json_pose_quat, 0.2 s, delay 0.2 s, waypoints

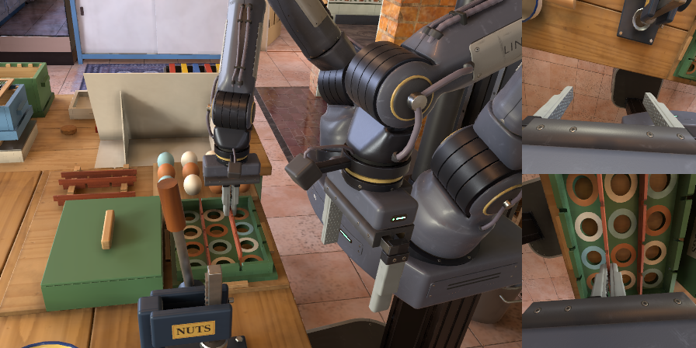R 353 -119 72, 0 0 -100, 99 -14 0, 3. L 327 303 268, 0 0 -100, 0 -100 0, 110. Base. Camera 593 659 631, -32 -81 -50, -94 33 6
{"right": {"position": [0.353, -0.119, 0.072], "rotation": [0.001, 0.755, 0.656, -0.002], "gripper": 0.003}, "left": {"position": [0.327, 0.303, 0.268], "rotation": [0.001, 1.000, 0.000, -0.001], "gripper": 0.110}, "base": [0.000, 0.000, 0.000]}

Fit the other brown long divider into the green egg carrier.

{"right": {"position": [0.353, -0.119, 0.069], "rotation": [-0.002, 0.755, 0.656, 0.001], "gripper": 0.000}, "left": {"position": [0.327, 0.302, 0.269], "rotation": [0.000, 1.000, 0.000, 0.000]}}
